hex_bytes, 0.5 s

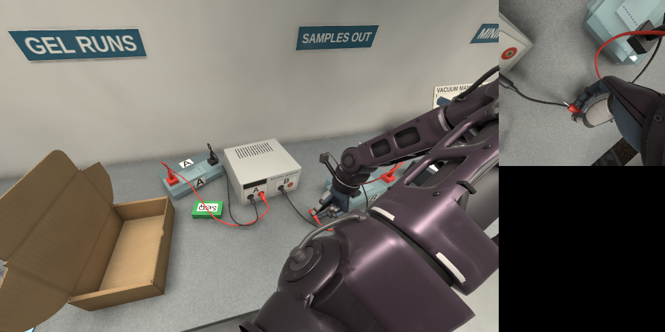R 198 456 313, -68 67 -30, 63 74 23, 8, tips 12 27 105, 21 47 105, 5 48 106, -9 36 47, -18 35 42. Base. Head -50 40. Camera 501, 0 65 76, 100 0 0

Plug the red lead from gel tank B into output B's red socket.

A7980B7E27FD7D5855FFF800800800800800800800800800800800800800800800800800800800800
